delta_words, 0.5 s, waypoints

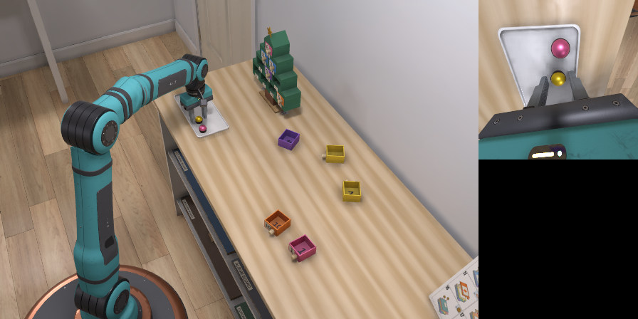R -188 1297 1493, 0 100 0, -81 0 -58, 40. Base. Camera 1322, -2 71 70, 100 3 0

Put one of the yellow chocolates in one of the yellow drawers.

R right 0 tipaway 0 close 4 B500500500
